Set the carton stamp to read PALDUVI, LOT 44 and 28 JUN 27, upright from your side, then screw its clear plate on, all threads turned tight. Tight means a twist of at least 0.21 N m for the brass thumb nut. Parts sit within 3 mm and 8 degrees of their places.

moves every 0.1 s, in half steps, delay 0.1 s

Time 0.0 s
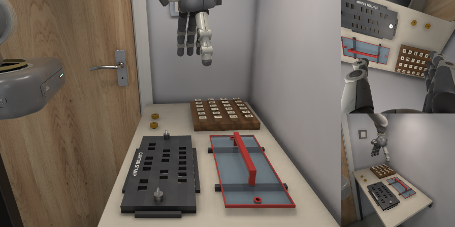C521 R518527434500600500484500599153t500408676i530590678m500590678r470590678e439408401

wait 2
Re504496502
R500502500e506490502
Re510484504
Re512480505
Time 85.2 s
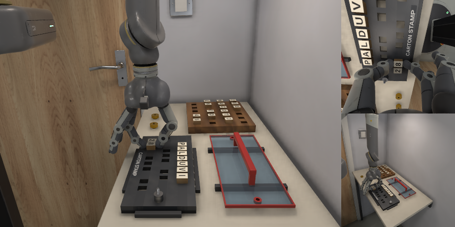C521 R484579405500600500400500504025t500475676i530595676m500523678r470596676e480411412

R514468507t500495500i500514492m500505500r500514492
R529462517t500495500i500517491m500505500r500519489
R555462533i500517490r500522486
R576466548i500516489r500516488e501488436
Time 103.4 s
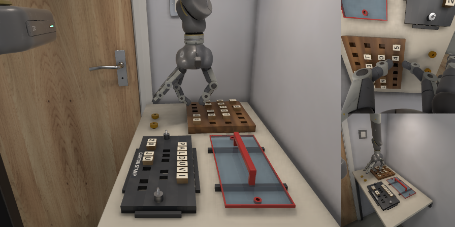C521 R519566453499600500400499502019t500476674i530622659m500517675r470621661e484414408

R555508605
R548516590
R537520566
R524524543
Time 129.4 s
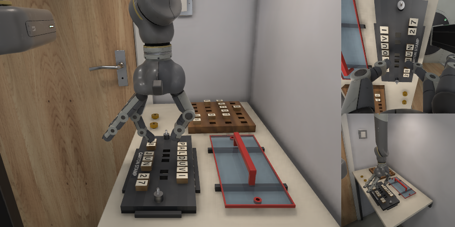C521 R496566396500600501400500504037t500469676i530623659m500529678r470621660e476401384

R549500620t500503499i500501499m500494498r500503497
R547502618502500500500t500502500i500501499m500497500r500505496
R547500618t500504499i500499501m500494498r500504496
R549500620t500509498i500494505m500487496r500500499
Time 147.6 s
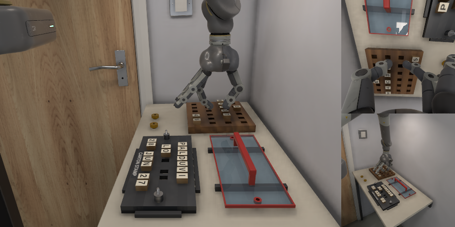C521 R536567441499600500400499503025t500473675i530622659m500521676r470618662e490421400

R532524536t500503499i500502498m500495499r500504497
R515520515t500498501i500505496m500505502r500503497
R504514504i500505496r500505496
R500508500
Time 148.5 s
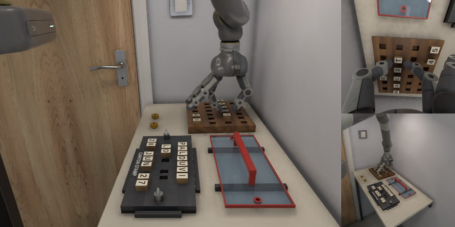C521 R544573450500600500400500502029t500473676i530623658m500525678r470624657e494431406

R500508500
R498518500
R498520500
R500516498
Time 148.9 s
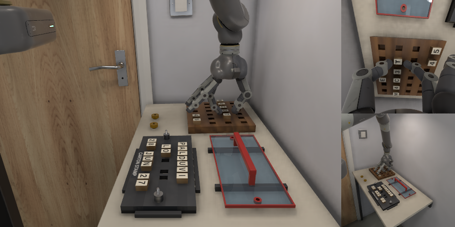C521 R544576450500600500400500502029t500473676i530623658m500525678r470624657e495433406

R500512498
R500510500t500504500m500496500
Rm500495500
R500502500t500505500m500495500
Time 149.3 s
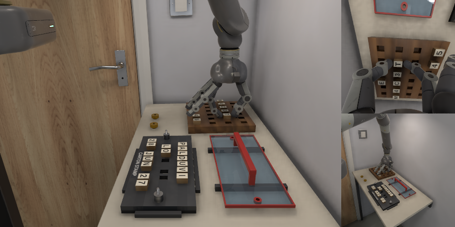C521 R544578450500600500400500502026t500474676i530623658m500523678r470624657e495435406

Rt500505500m500495500
Rt500501500m500498499
Rt500505498i500499500m500490496r500497503
Rt500511495i500496503m500481492r500493506
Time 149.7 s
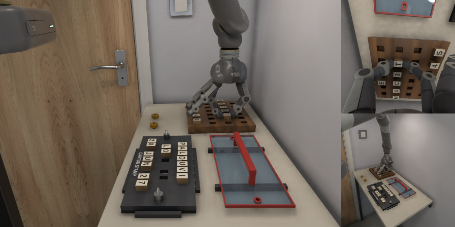C521 R544578450500600500400500502021t500477676i530623659m500521678r470624657e495435406

Rt500515494i500492506m500476490r500493506
Ri500493505m500478491r500492506
Ri500495503m500477491r500492506
R500498500i500497502r500492506
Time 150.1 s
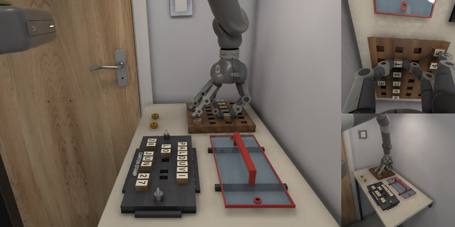C521 R544578450500600500400500502018t500478675i530611668m500519677r470616664e495435406

R500494500r500492505
R500486500m500478491r500492505
R500476500i500501499r500492505
R498464498500502498500r500492505
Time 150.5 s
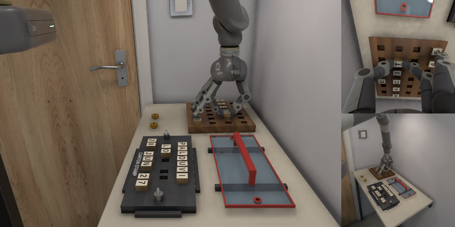C521 R544576450500600500400500502018t500478675i530605672m500519678r470606671e495434406

R489458485
R473460467500500500500
R455466444
R437474423
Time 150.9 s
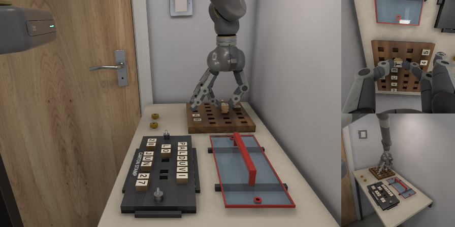C521 R540567445501600500400501503018t500478675i530603674m500519678r470600675e492425403

R426482407
R419490398
R417496396
R417500398
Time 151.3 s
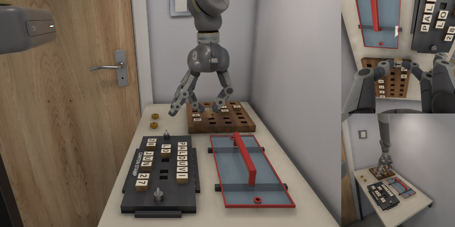C521 R523564424501600500400501503018t500478675i530603674m500519678r470600675e485411392

R417504398
R419508398
R424514404498502502500
R432522417
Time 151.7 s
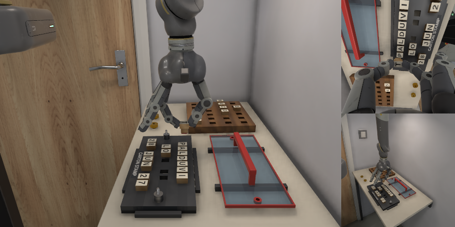C521 R504565401501600500400501503018t500478675i530603674m500519678r470600675e478403384

R449526440
R466530460500500502500
R485530479
R498528494
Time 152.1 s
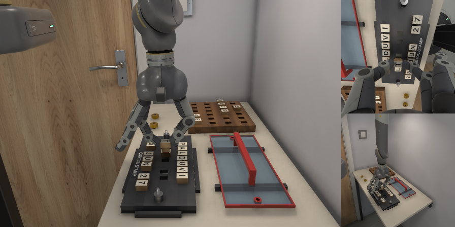C521 R494571389500600501400500504018t500478675i530603674m500519678r470600675e479404383

R502516500
hold
hold
R498502498
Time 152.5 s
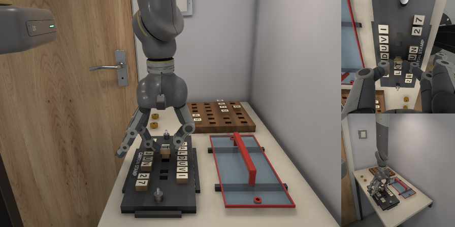C521 R494574389500600500400500504018t500478675i530603674m500519678r470600675e481407385

R498506500
R500510502
R502510500
R500510498
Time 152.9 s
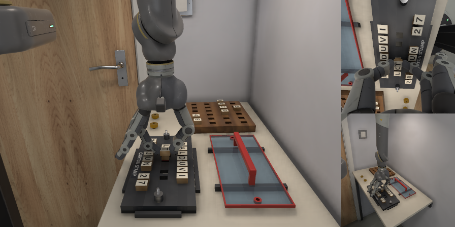C521 R494576389500600500400500504018t500478675i530603674m500519678r470600675e482408387

R500510500
hold
R500500500
hold
